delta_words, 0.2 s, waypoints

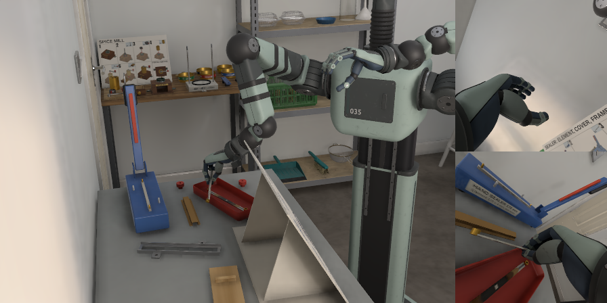R -78 685 1464, -19 98 7, -90 -20 39, 0, tips 13 37 104, 19 44 105, 5 43 105, -8 35 49. L 235 302 1189, -73 64 -24, 60 77 20, 49, tips 12 -8 104, 17 -70 105, 4 -70 105, -11 -71 102. Base. Camera 755, -1 37 93, 100 4 0

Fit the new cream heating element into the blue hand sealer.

R right 16 down 7 away 6 cw 3t500506498i499498499m500498499r500500500 L right 0 tipaway 0 open 1t500500500i500500500m500500500r500500500 B500500500
